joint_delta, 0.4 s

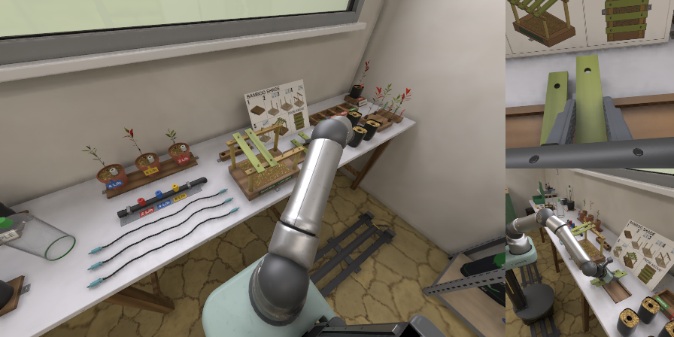R joints 56 59 -15 67 78 57 71, 503 -594 55, 78 -1 -63, -1 -100 0, 31. Torso joints 470. Base. Camera 0 107 662, 58 -36 -73, -53 -85 0

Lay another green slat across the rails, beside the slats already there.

R474378506631501487481491 B500500500
